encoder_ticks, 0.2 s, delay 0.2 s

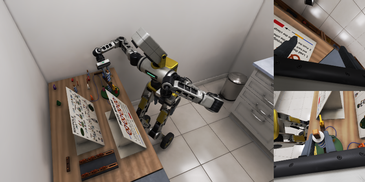R joints 89 113 -81 121 -38 80 -73, 267 -328 219, 15 75 -64, 98 -19 0, 24. L joints 133 65 -94 120 125 -110 61, 299 260 314, 0 0 -100, 0 100 0, 110. Torso joints 341. Base. Camera 891 604 1147, -50 -48 -72, -69 72 -1
3057,3338,1125,3424,1612,2956,1220,24,3565,2790,979,3415,3468,792,2740,110,341,0,0,2048

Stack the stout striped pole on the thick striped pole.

3069,3325,1082,3415,1592,2936,1204,14,3565,2790,979,3415,3469,792,2740,110,341,0,0,2048
